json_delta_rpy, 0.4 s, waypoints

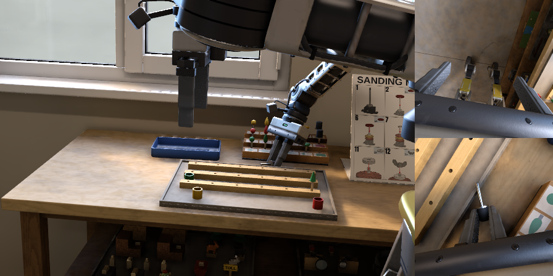R 282 -607 16, 33 35 -88, 73 -69 0, 18. L 399 64 314, 0 0 -100, 0 -100 0, 110. Base. Camera 259 846 502, 14 -95 -28, -99 -16 4

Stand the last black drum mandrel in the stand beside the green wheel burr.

{"right": {"position": {"x": -17.0, "y": -12.4, "z": 71.2}, "rotation": {"roll": -20.3, "pitch": 18.4, "yaw": -0.8}, "grip": 0.09}, "base": {"forward": 0.1, "left": 0.0, "turn_left": 0.0}}
